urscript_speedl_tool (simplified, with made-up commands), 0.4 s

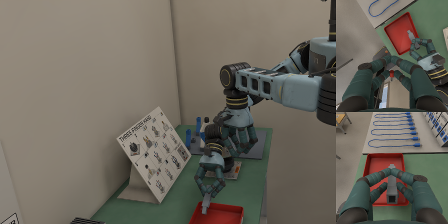R 78 558 879, -27 67 -69, -93 0 37, 0, tips 19 -7 128, 19 5 127, -19 15 130, -19 -15 130. L 169 383 806, 0 100 0, -61 0 79, 0, tips 19 3 130, 19 -7 131, -19 -11 131, -19 11 131. Base. Camera 674, -3 29 96, 100 10 0

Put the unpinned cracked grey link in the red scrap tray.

right: speedl(in_tool([-0.050, -0.003, 0.050, 0.01, 0.01, 0.00]), a=5)
right: rq_move(255)
right: set_thumb([0.000, 0.000, 0.000])
right: set_index([0.000, 0.000, 0.000])
right: set_middle([0.000, 0.000, 0.000])
right: set_ring([0.000, 0.000, 0.000])
left: speedl(in_tool([0.000, 0.000, 0.000, 0.00, 0.00, 0.00]), a=5)
left: rq_move(254)
left: set_thumb([0.000, 0.000, 0.000])
left: set_index([0.000, 0.000, 0.000])
left: set_middle([0.000, 0.000, 0.000])
left: set_ring([0.000, 0.000, 0.000])
set_base([0.000, 0.000, 0.000])
